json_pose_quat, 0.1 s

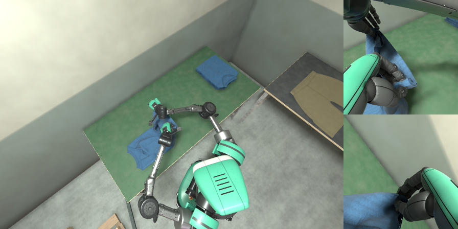R 628 -259 313, 6 -33 -94, 97 -21 14, 0, tips 14 44 123, 20 57 126, 5 56 125, -12 51 122, -28 53 109. L 434 -182 313, -28 -37 -89, -84 54 5, 0, tips 15 -43 123, 21 -57 126, 3 -55 125, -13 -51 121, -27 -53 109. Base. Camera 225 131 1366, 24 -34 -91, -87 -50 -4
{"right": {"position": [0.628, -0.259, 0.313], "rotation": [0.153, 0.774, 0.609, -0.079], "gripper": 0.000, "thumb": [0.014, 0.044, 0.123], "index": [0.020, 0.057, 0.126], "middle": [0.005, 0.056, 0.125], "ring": [-0.012, 0.051, 0.122], "little": [-0.028, 0.053, 0.109]}, "left": {"position": [0.434, -0.182, 0.313], "rotation": [0.220, 0.473, -0.848, 0.094], "gripper": 0.000, "thumb": [0.015, -0.043, 0.123], "index": [0.021, -0.057, 0.126], "middle": [0.003, -0.055, 0.125], "ring": [-0.013, -0.051, 0.121], "little": [-0.027, -0.053, 0.109]}, "base": [0.000, 0.000, 0.000]}

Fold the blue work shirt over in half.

{"right": {"position": [0.634, -0.242, 0.313], "thumb": [0.018, 0.063, 0.113], "index": [0.020, 0.042, 0.119], "middle": [0.004, 0.050, 0.122], "little": [-0.027, 0.053, 0.109]}, "left": {"position": [0.440, -0.165, 0.311], "rotation": [0.220, 0.473, -0.848, 0.092], "gripper": 0.001, "thumb": [0.018, -0.063, 0.114], "index": [0.020, -0.042, 0.120], "middle": [0.004, -0.049, 0.122]}, "base": [-0.006, -0.015, 0.000]}
